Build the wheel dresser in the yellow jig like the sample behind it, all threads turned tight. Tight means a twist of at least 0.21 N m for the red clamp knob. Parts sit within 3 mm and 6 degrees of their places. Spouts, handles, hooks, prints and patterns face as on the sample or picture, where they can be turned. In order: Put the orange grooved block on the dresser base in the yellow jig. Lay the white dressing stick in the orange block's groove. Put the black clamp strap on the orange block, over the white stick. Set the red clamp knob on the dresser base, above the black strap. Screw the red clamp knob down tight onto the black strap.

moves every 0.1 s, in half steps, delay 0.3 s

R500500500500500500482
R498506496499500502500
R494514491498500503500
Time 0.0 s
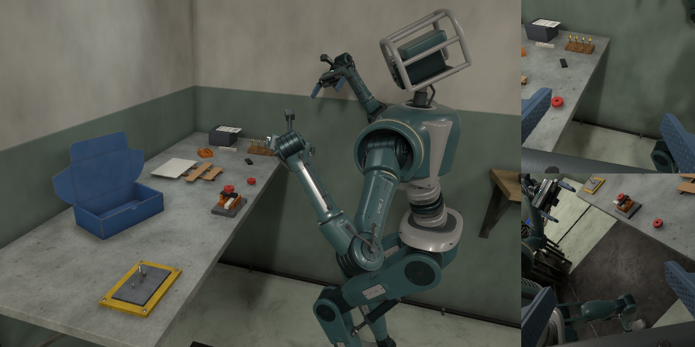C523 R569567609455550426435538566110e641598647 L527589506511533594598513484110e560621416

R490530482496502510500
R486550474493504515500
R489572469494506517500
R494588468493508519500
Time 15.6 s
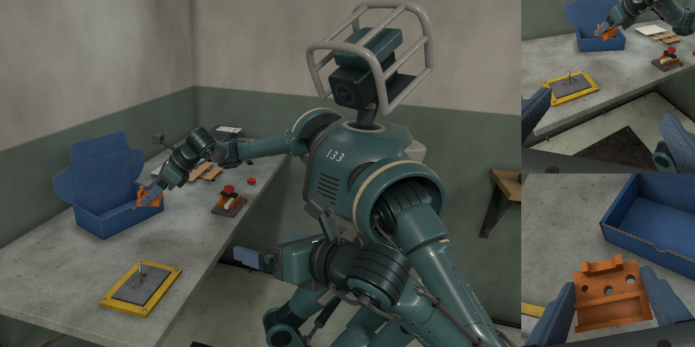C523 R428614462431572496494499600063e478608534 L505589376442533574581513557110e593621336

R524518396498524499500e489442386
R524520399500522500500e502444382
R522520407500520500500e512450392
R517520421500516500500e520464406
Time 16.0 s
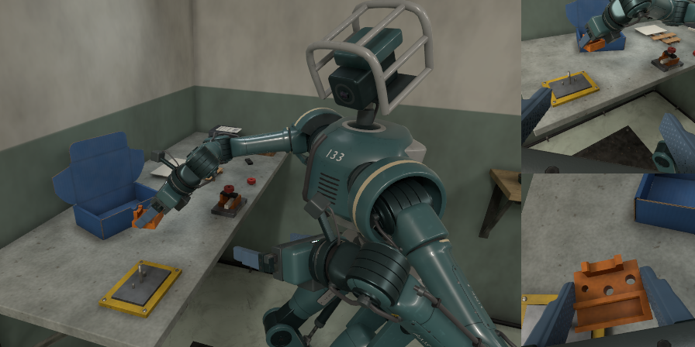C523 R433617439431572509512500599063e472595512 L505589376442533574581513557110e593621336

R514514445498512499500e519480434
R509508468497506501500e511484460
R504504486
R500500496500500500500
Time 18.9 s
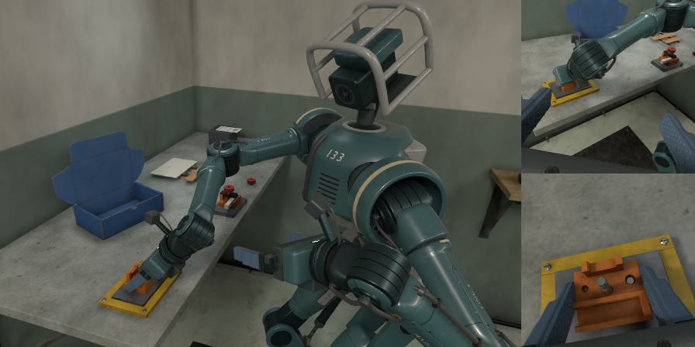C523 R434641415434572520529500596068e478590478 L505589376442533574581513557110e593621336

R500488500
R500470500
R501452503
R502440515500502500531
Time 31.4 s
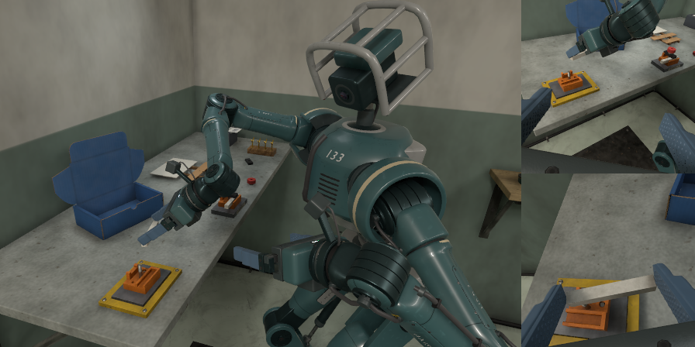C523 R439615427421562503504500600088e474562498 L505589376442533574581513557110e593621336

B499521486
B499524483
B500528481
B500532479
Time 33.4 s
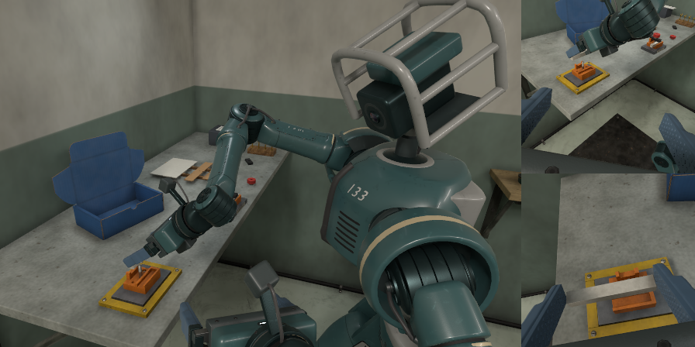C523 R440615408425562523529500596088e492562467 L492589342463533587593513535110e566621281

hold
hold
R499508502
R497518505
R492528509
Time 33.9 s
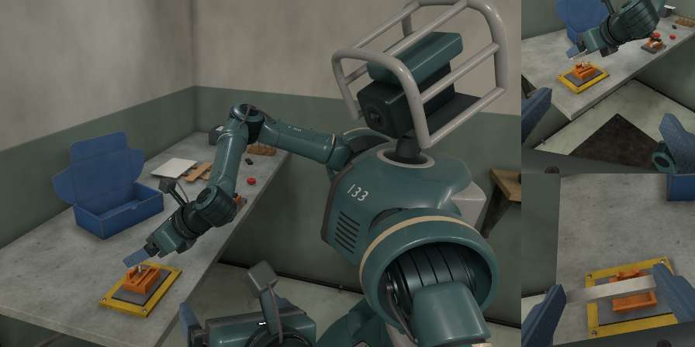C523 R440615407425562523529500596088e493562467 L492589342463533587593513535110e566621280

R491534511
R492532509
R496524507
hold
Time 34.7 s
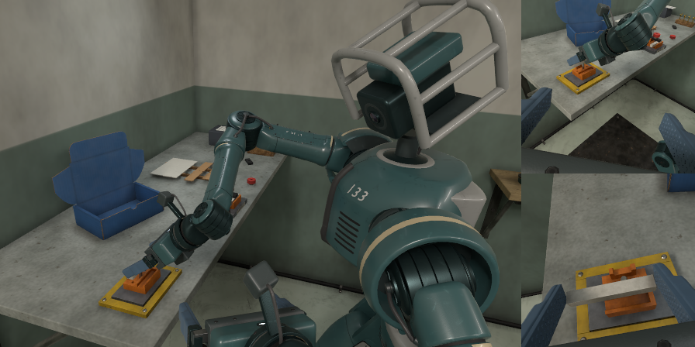C523 R438624410425562523529500596088e492567468 L492589342463533587593513535110e566621280

R496510491
R496520491
R495528492
R499532494
R501530498
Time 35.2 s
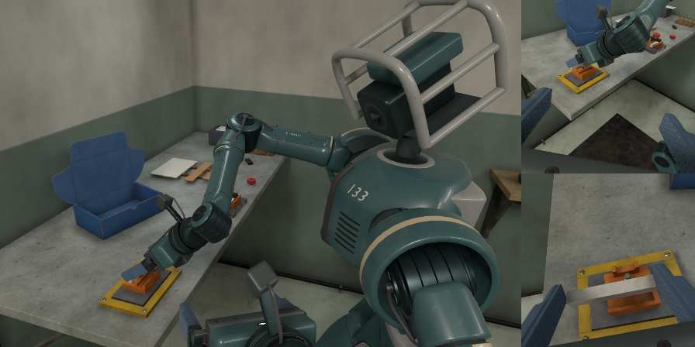C523 R438625409425562523529500596088e491568467 L492589342463533587593513535110e566621280

R502524501
R499520502
R499514502
R502508501
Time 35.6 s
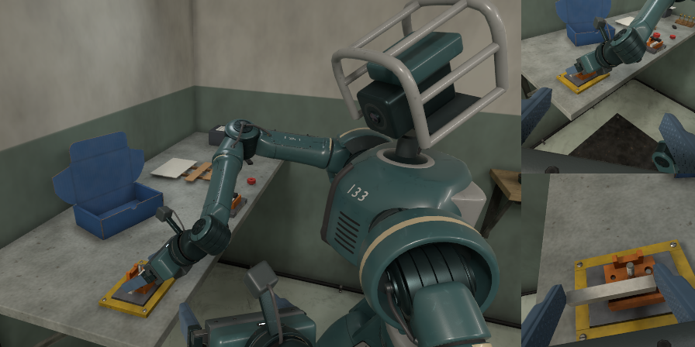C523 R438632408425562523529500596088e490571465 L492589342463533587593513535110e566621280

R502504504
R504504509
R502506508
R501506503
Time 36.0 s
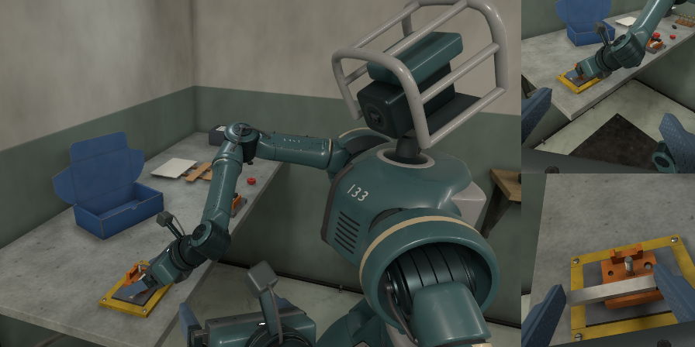C523 R438634408425562523529500596088e490573465 L492589342463533587593513535110e566621280

R500504500
hold
hold
R500504500500500500516
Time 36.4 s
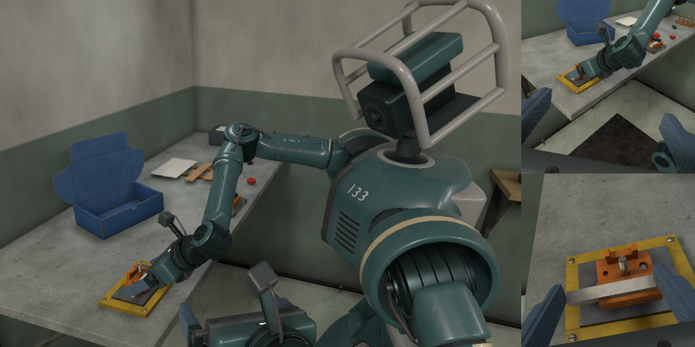C523 R438635409424561523529500596088e490574466 L492589342463533587593513535110e566621280

hold
hold
hold
hold
R500500500
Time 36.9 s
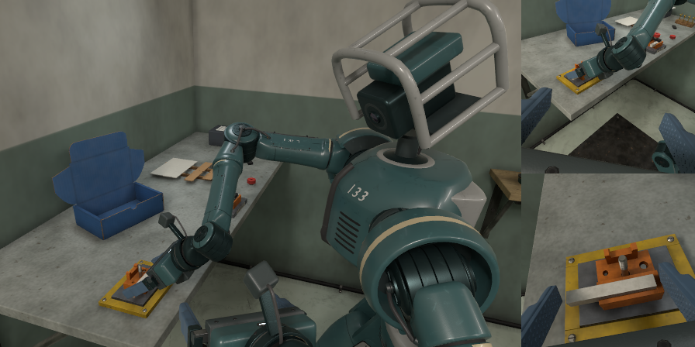C523 R438635409424561523529500596103e490574465 L492589342463533587593513535110e566621280

R500496500
R500486500
R501472506500502500500e503480507
R505458515e506466513
R509452534500504500460
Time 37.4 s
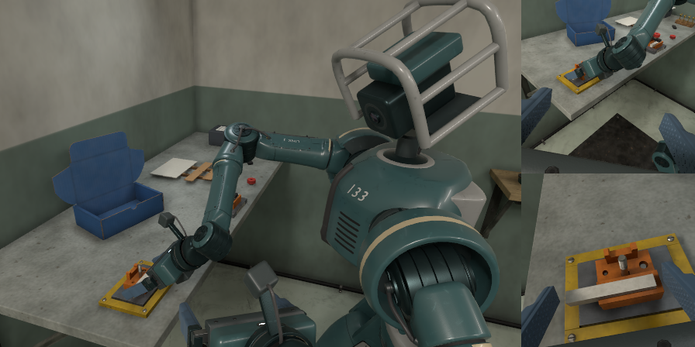C523 R438635409424561523529500596104e490574465 L492589342463533587593513535110e566621280

R517454558500508500500
R524462582500512500500
R527472598500514500500
R531480608500516500500
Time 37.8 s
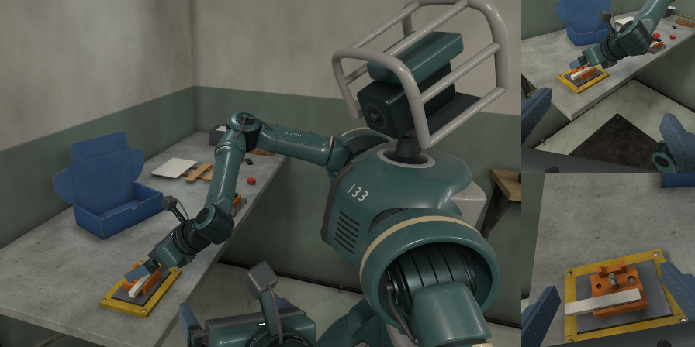C523 R440626415425561525532500595097e491568469 L492589342463533587593513535110e566621280

R533484611500516500500e537480583
R534486610500516500500
R534488610501516498500
R533490611501516498500
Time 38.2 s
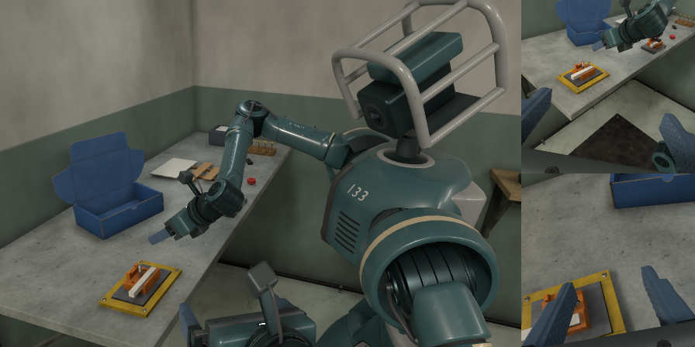C523 R446621436428561532541500591064e496563486 L492589342463533587593513535110e566621280

R533490611500516500500e563494583
R533490611500516500500
R533492611500516500500
R533496611501516498500
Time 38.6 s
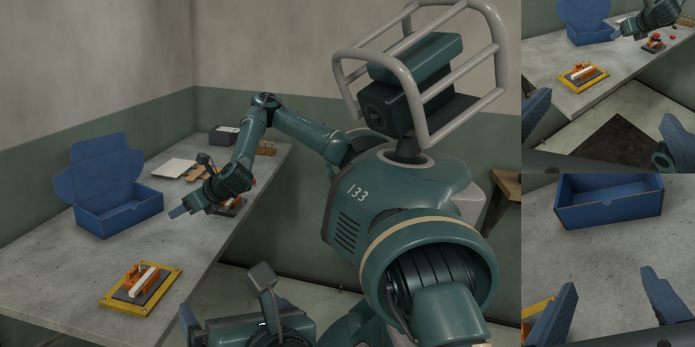C523 R453618460432561540551500586064e506561505 L492589342463533587593513535110e566621280

R534496610503516499500e584516566
R534496610502516501500e590522560
R534498610500516500500e594528553
R533502611500516500500e597536548
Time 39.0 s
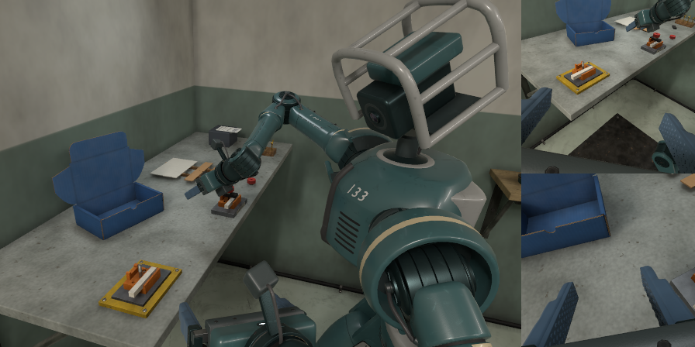C523 R460617484437562548561500580064e523563522 L492589342463533587593513535110e566621280

R533502611500516500500e597544538
R536504611501516498500e593548529
R534506610503516499500e589552521
R534506610502516501500
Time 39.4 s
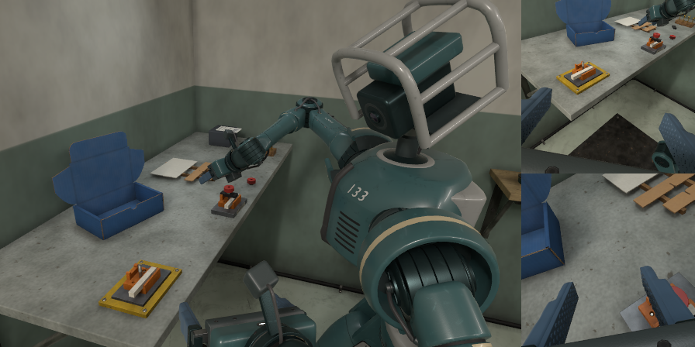C523 R467616508443562554569501572064e543569534 L492589342463533587593513535110e566621280

R536508611500516500500
R534508610500516500500
R534512610502516501500
R534514610502516501500
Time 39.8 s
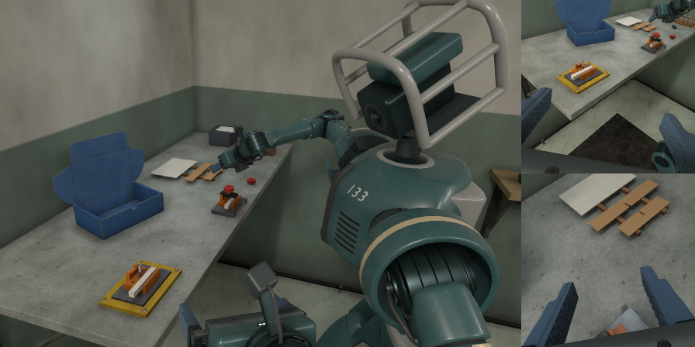C523 R474618531450562561577500564064e562580539 L492589342463533587593513535110e566621280

R535514608500516500500
R535514608500516500500e536524492
R535518608500514500500
R534520607500514500500
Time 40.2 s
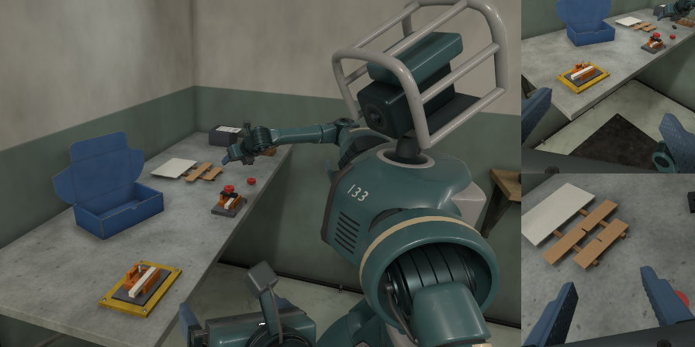C523 R481620555457561566584500554064e576587538 L492589342463533587593513535110e566621280

R535520608501516498500
R535520605503516499500
R535522605502514501500e497502501
R532524599500514500500e492500502
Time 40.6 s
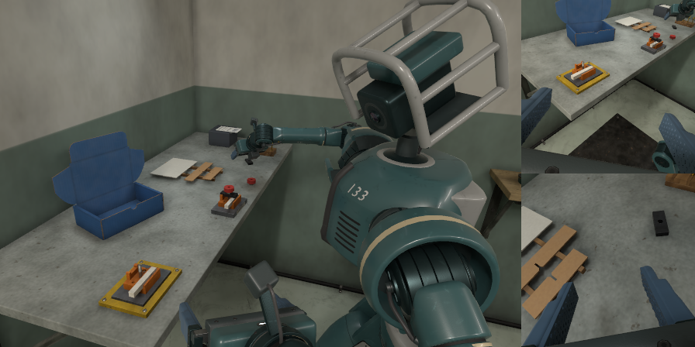C523 R488624579465562570589500545064e582590537 L492589342463533587593513535110e566621280

R528524589500512500500e483496504
R521518568500510500500
R514512545
R505506522502504501500
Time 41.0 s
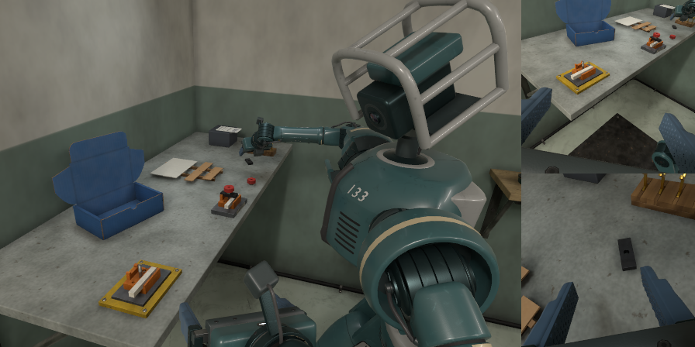C523 R495629601473562574594500535064e582590537 L492589342463533587593513535110e566621280

R500502507
hold
hold
R500506504498500499479
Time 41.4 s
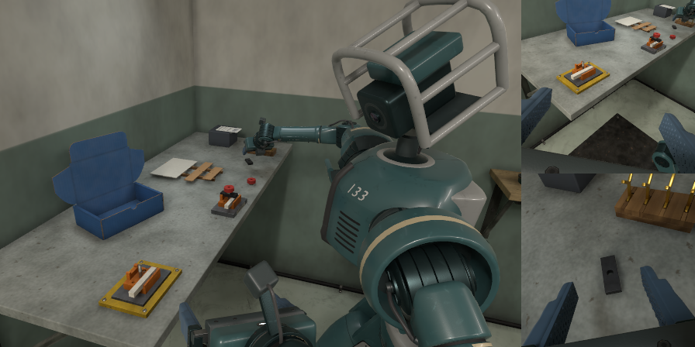C523 R497632610476561575595500531064e579589538 L492589342463533587593513535110e566621280

R497514512
R492526523
R488534530500498500500
R488538533
R490536531
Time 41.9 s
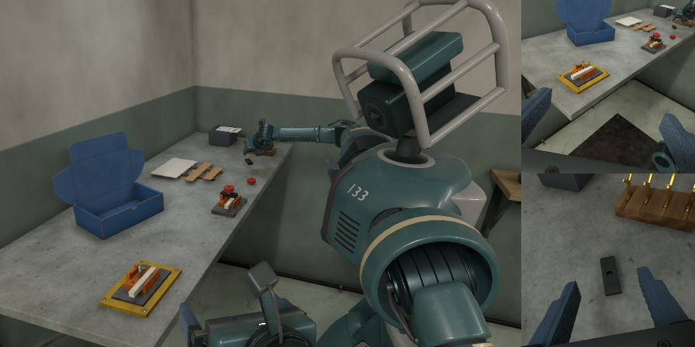C523 R497633611476562575595500530054e578588538 L492589342463533587593513535110e566621280

R492530523
R494526517
R498518511
R498512506e489502498
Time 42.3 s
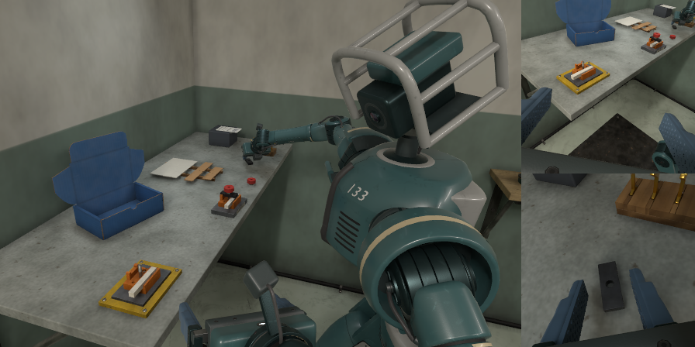C523 R495641618476562575595500531043e569584539 L492589342463533587593513535110e566621280

Re496504500
hold
hold
R500500500501500498469
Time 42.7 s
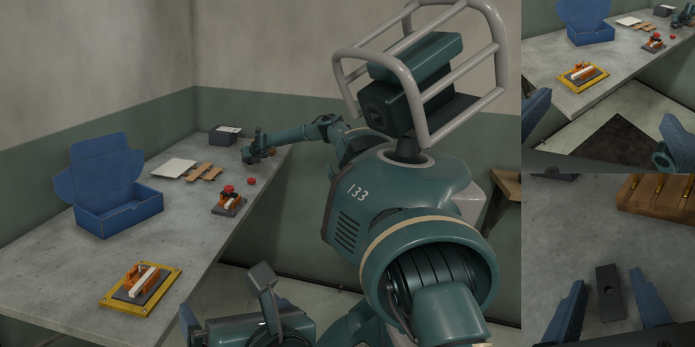C523 R494645620475562575595500531043e564583539 L492589342463533587593513535110e566621280

R500500500
hold
hold
hold
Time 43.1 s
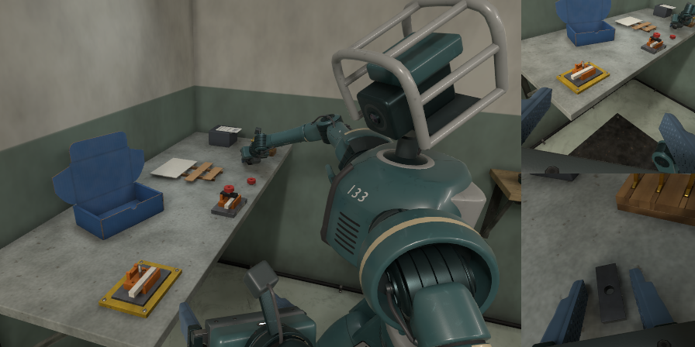C523 R494645620476562575595500531041e564584539 L492589342463533587593513535110e566621280

hold
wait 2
R501492498
R499482494
R494468480499496502500
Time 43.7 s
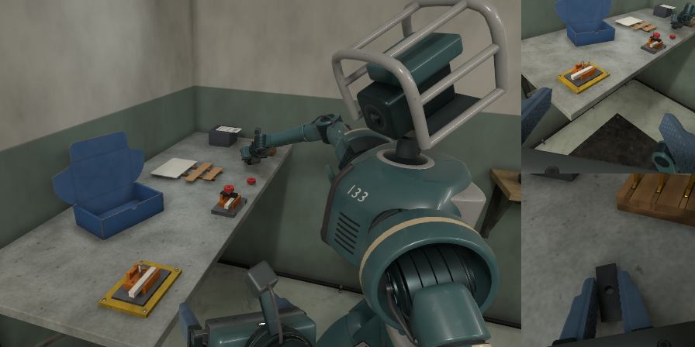C523 R494645620476562575595499531021e564584539 L492589342463533587593513535110e566622280

R489458462500494500500
R483456437500492500500
R476458416500488500500e543508499
R473462402500486500500
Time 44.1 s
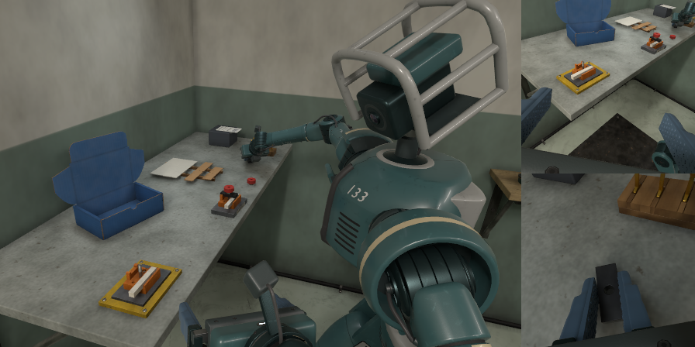C523 R493642618475562574595500532021e567584539 L492589342463533587593513535110e566622280

R471468396500484500500
R469474392500484500500
R470476391498484499500
R468476390498484499500
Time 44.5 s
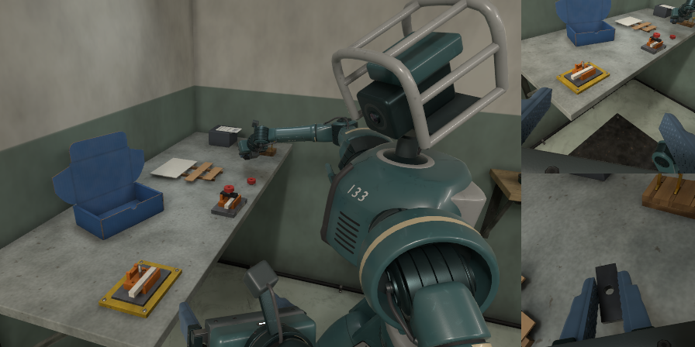C523 R489633602469562572592500540021e577586538 L492589342463533587593513535110e566621280

R468478390500484500500
R468482390500484500500
R470482388497484501500
R470482388498484499500
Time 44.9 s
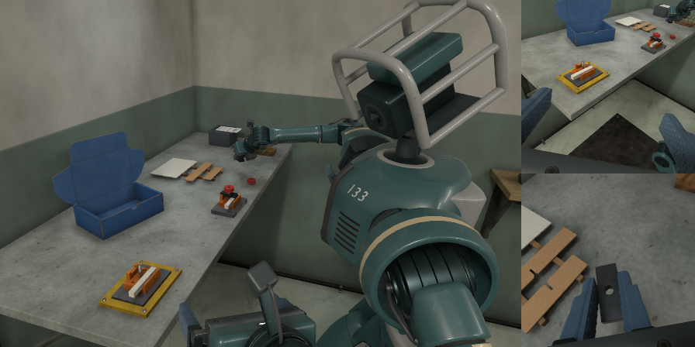C523 R483627578461562568586499550021e580587538 L492589342463533587593513535110e566621280

R470484388500484500500
R468486390500484500500
R468486390500484500500
R470490388498484499500
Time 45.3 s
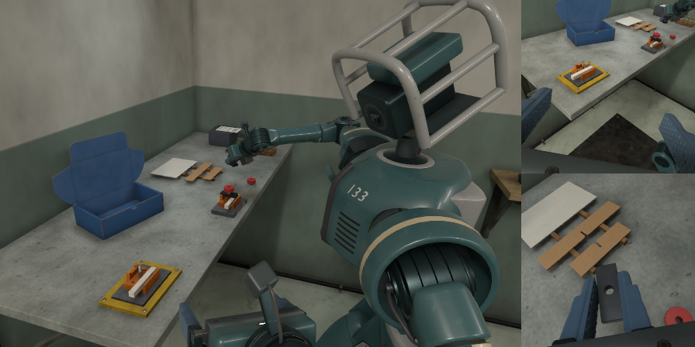C523 R477622555453562563580500560021e576585538 L492589342463533587593513535110e566621280

R470492388498484499500
R470490388500484500500e421472490
R470492388499484502500e414466483
R470494388499484502500
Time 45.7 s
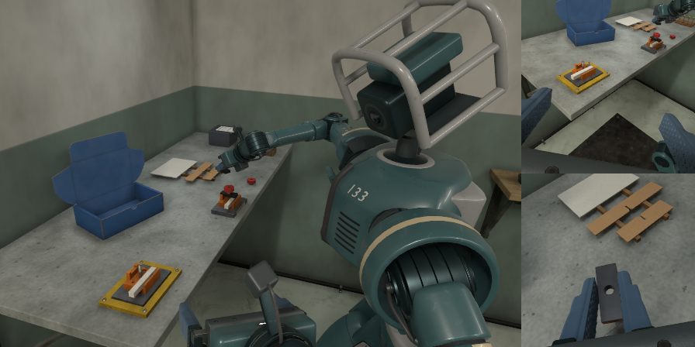C523 R471619531446562557572499569021e565582539 L492589342463533587593513535110e566621280

R471496389500484500500
R471498386498484499500e403466462
R471500386498484499500e403466452
R471502386500484500500e406474447
